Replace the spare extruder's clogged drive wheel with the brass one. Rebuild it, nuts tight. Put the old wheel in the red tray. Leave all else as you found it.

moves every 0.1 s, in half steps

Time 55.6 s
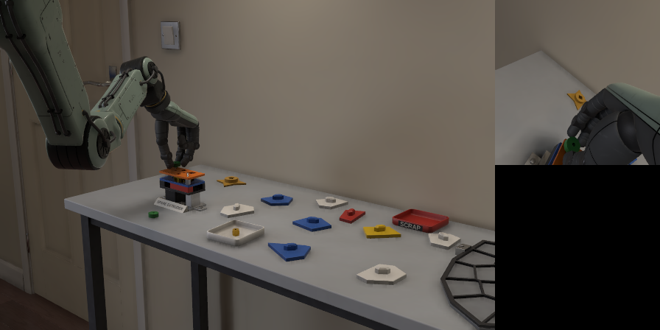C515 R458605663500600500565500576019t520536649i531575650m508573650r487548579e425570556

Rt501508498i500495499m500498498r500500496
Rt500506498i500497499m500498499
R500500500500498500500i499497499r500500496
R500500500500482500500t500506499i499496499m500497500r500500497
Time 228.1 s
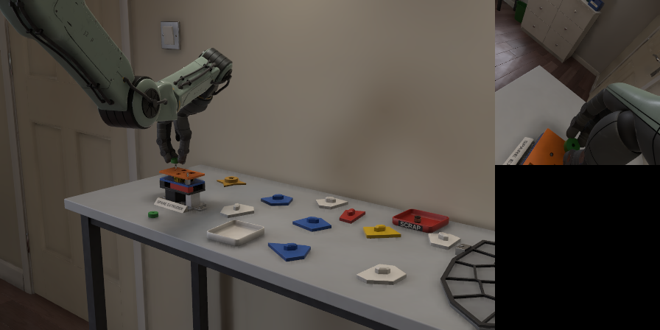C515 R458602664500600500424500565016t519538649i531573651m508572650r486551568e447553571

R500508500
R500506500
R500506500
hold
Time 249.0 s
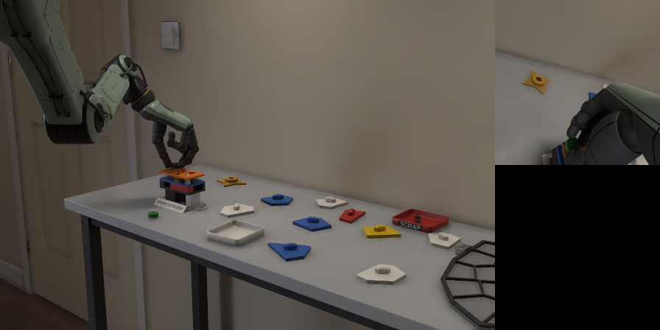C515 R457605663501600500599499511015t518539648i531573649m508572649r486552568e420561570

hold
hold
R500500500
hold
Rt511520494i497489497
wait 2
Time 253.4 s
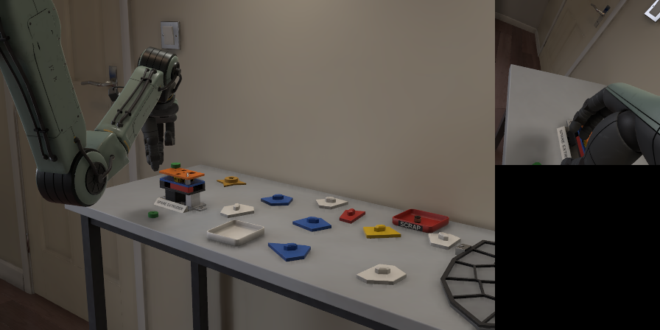C515 R449597631500600500483500599039t519527649i530585650m508585650r486548580e428580533

R496536475500464500500
R495544479500464500500
R496544486500466500500
R498538493499474501500
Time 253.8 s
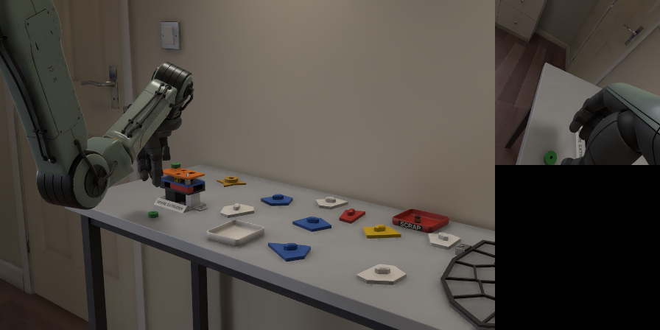C515 R448605627500600500459500591039t519527649i530585650m508585650r486548580e429580531

R500526497499482501500
R500512500
R500502500500498500500
R500500500
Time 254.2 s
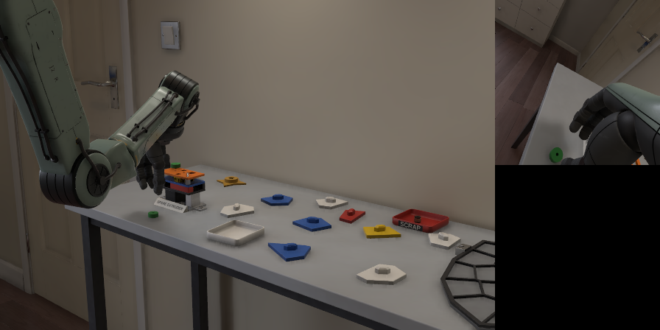C515 R448610627500600500449500586039t519527649i530585650m508585650r486548580e430580531

hold
R501502501t500501500i500499500m500499500
R500516503t500506499i500497499m500498499r500500499
R499532501t500501500i500499500m500499500r500501500
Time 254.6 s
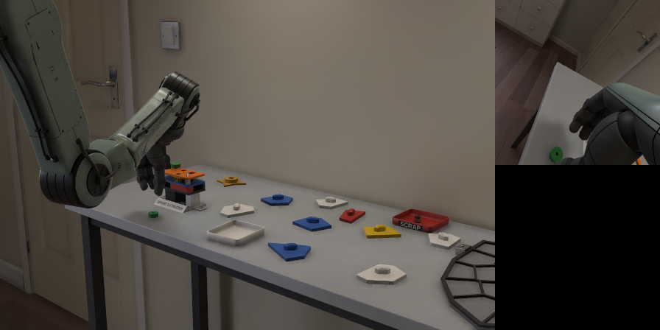C515 R448612627500600500449500586037t519528648i530584650m508584649r486548580e430580531

R499544501t500506499i500497500m500497500r500500499
R500550500t501513497i499494499m500494499r500500497
R500544500t500498500i500501500m500500501r500500501
R500532500t500494501r500500501
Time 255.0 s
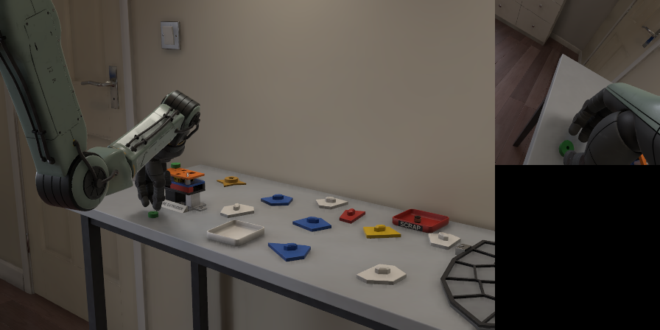C515 R448622627500600500449500586023t520538647i530580649m508580649r486548578e429581529

R500526500i501504501m500504501
R499522499
R500512500
hold
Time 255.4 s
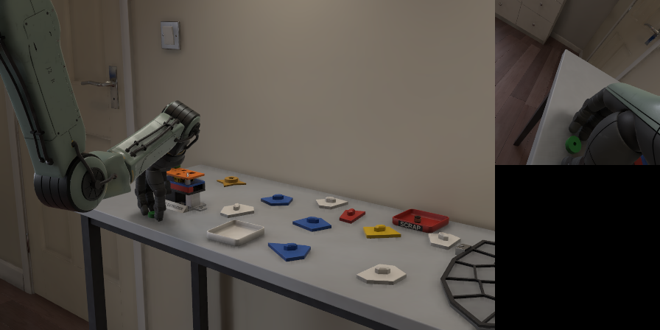C515 R448626627500600500449500586036t520529648i531584650m508584650r486548579e428581529

hold
Rt500502500i500498500m500498500
Rt500505500i500495500m500495500
Ri500495500
Rt500504500i500495500m500495500
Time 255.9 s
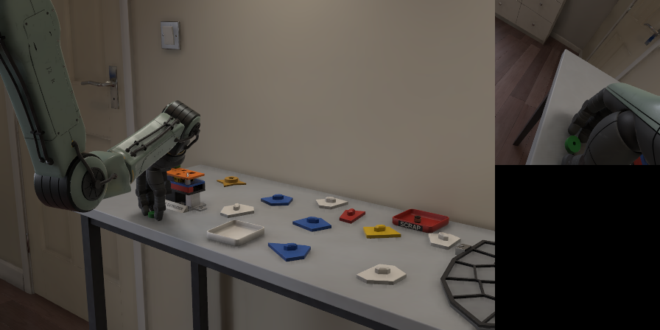C515 R448626627500600500449500586028t520532648i531579650m508579650r486548579e428581529

Rt500504500i500495500m500495500
Ri500495500m500495500
Rt500504500i500494500m500495500
Rt499504500i500494500m500495500
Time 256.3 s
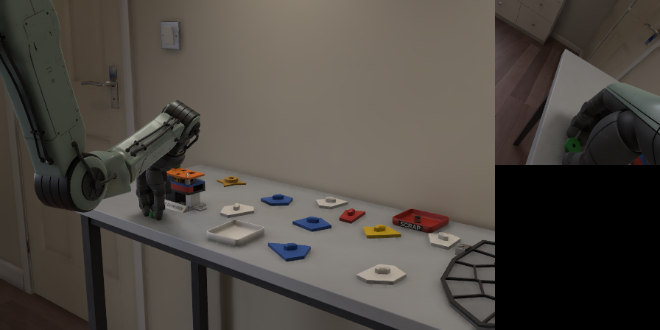C515 R448626627500600500449500586019t520535649i531574650m508573650r486548579e428581529

Rt499499500i500497500m500495500
Rt500502499m500499499
Rt501507498i499497498m500498498r500500499
Rt501512497i499496498m500498498r500500496
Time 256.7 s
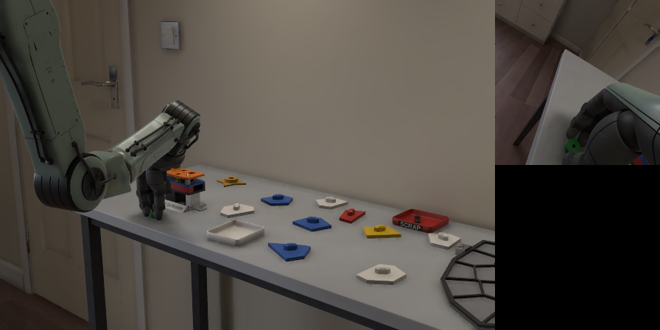C515 R448626627500600500449500586018t520535648i531572650m508572649r486548579e428581529

Rt501508498i499497499
Rr500500496
R500498500i499496499r500500497
R500486500t501507499r500500497
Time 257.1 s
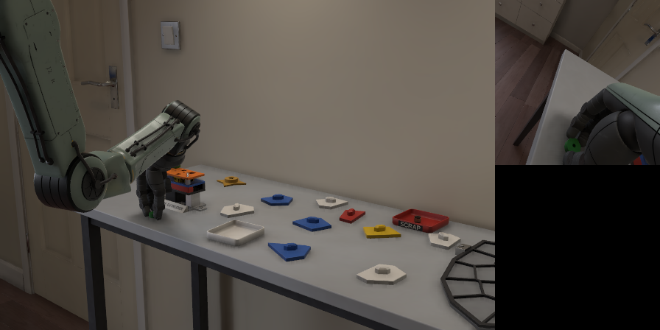C515 R448626627500600500449500586017t520536648i531573650m508572649r486548574e428581529

R500472500500498500500r500501497
R501450501500492500500t500508498r500501497
R503432503500484500500r500501497
R507418507500480500500t500509498i499495499m500497499r500501497
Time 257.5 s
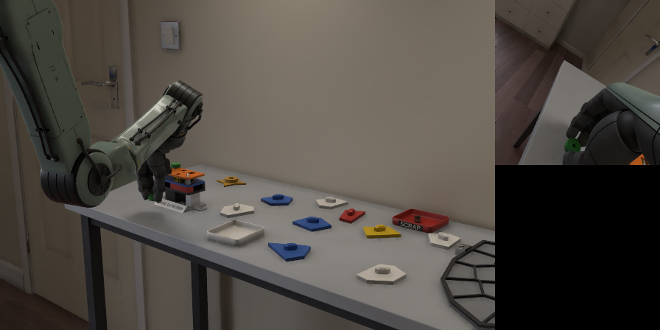C515 R448613628500600500442500581017t520537648i531573650m508572649r486550570e430580532

R513410512500478500500t501509498m500496499
R525416520500474500500i499494498r500501498
R534430528499470501500r500502498
R543456536497468500500
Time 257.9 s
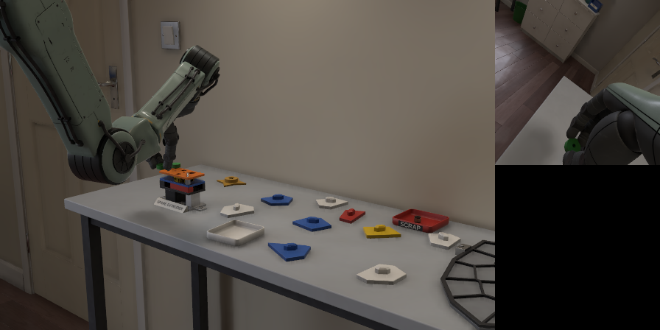C515 R455596632500600501426500567017t520537648i531572650m508572650r486552567e439573545

R550478543499470499500
R548494543500472500500
R542502535500474500500
R533508527500482500500
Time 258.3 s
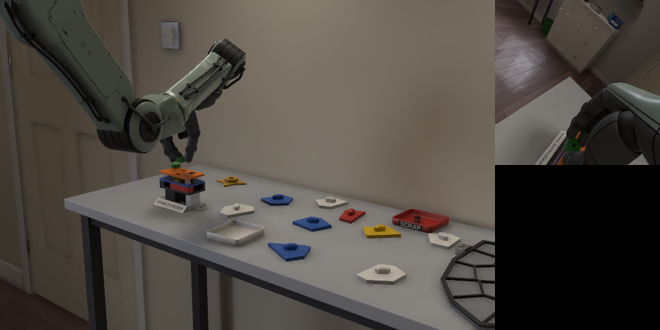C515 R465596641500600500414500550017t520536648i531572650m508572650r486552567e449562559

R525512520
R513508509
R503502503501500499500
hold
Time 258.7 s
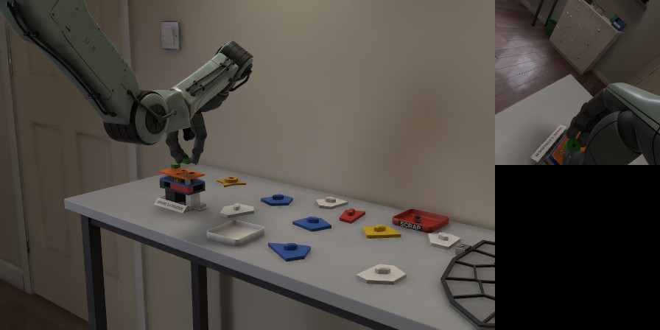C515 R467597643500600500413500549017t520536649i531572650m508572650r486552567e452559562

hold
R500512500
R499524501
R499524501
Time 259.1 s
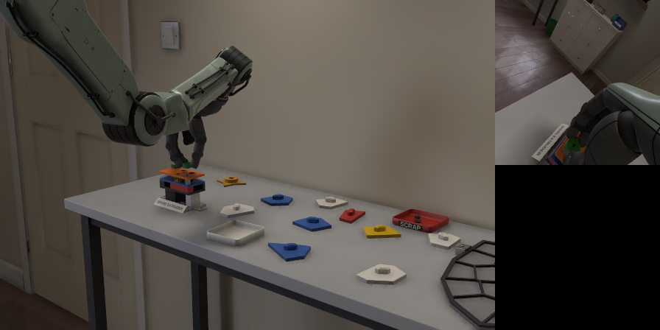C515 R467601643500600500413500549017t520536648i531572650m508572650r486552567e451560561

R500516500
R500512500
R500508500
R500506500
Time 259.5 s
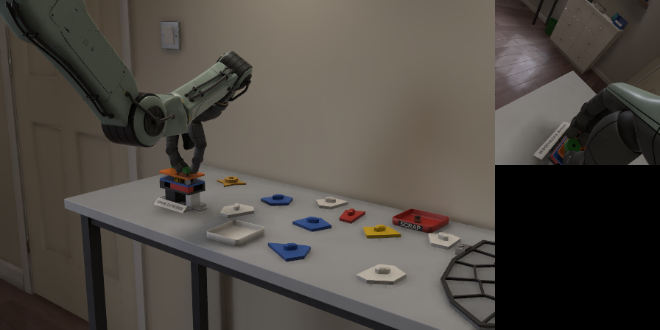C515 R467603643500600500413500549017t520536648i531572650m508572650r486552567e451560561

R500506500
hold
hold
hold
R500502500
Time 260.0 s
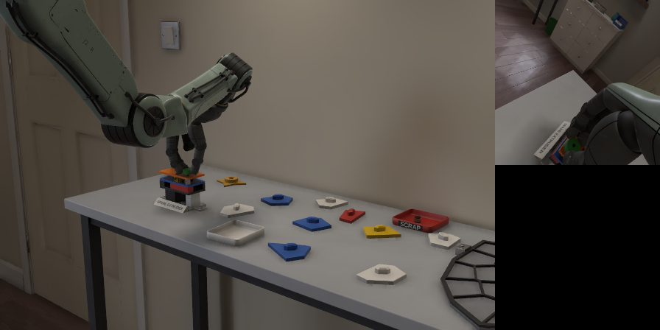C515 R467604643500600500413500549017t520536649i531572650m508572650r486552567e451560561

R500506500500502500500
R500504500500520500500
R500500500500538500500
R500500500500544500500
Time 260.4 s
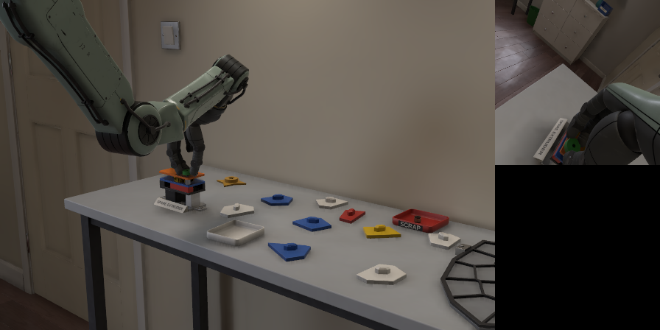C515 R467604643500600500424500565017t520536649i531572650m508572650r486552567e449563557

R500502500500544500500
R500502500500544500500
R500500500501544501500
R500500500501544499500
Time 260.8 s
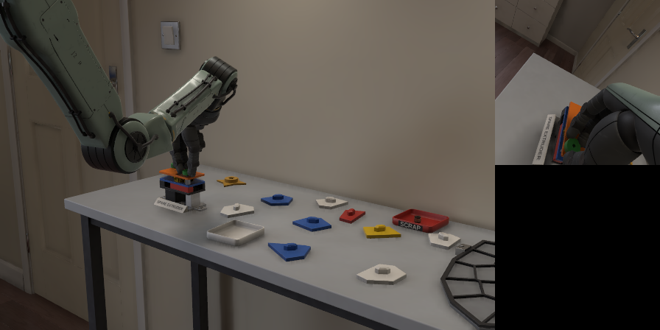C515 R467604643500600500450500587017t520536649i531572650m508572650r486552567e444570550

R500500500501542499500
R500500500500526500500
hold
hold
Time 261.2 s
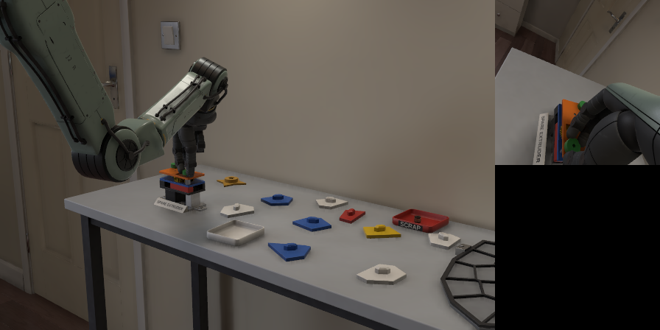C515 R467604643500600500465500594017t520536649i531572650m508572650r486552567e440573546

hold
Rt501508498i499496499
Rt500503500i500499500m500499500
Rt500499500i500501500m500501500
hold
R501502499t500499500i500501500m500501500
R501502496500496500500i500501500m500501500
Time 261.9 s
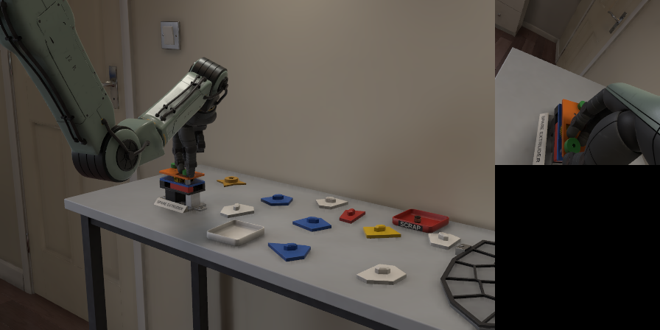C515 R467605643500600500464500593020t519534649i531574650m508573650r486552567e440573546

R501502496500480500500t500497500i500503500m500503500
R501500499500464500500t500494500i499509500m500509500r500498504
R503500500500458500500t500493500i499511499m500512499r500497507
R503500500500458500500t500496500i500507500m500509500r500497509
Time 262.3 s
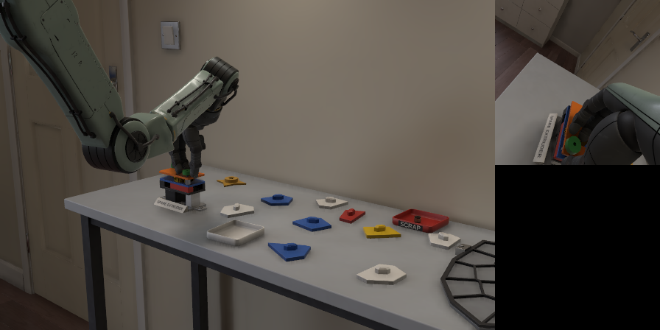C515 R468605642500600500444500583033t519529649i530582650m508582650r486550571e444569550

R500500500500474500500t500499500i500502500m500503500r500498507
Rm500499500r500499505
Rr500500503
Rr500500502
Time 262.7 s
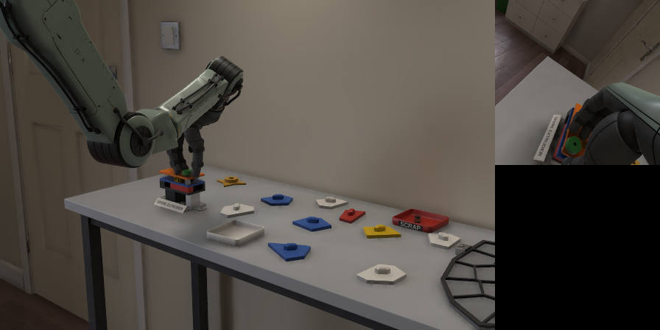C515 R468605642500600500435500576037t519528649i531584650m508584650r486548579e446568552

R499500501
R489500512
R480498520
R478498513
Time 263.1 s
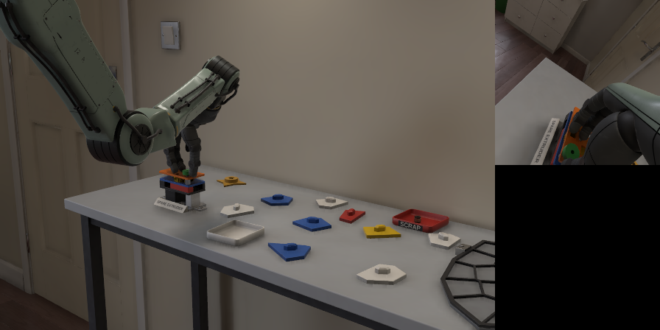C515 R465604645500600500435500576041t519524649i531584650m508584650r486548579e445567553

R479500503
R476500503t501507499
R476500508t502509499
R481500515t503512498
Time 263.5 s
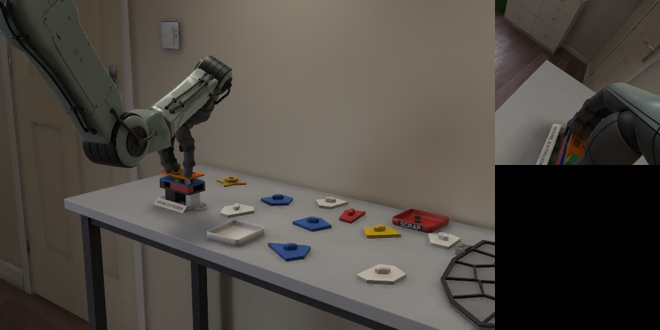C515 R462605645500600500435500576046t520519650i531584650m508584650r486548579e443568553

R486500522t501515498
R494500527t498517497
R506498527t493516497
R515498522t490511498
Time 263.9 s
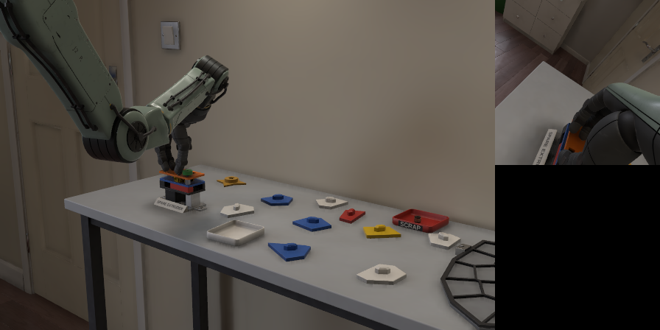C515 R460605650500600500435500576028t525537647i531584650m508584650r486548579e443566556

R522498514t488504499
R523500504t493498500
R520500496t496495501
R515500489t499493502
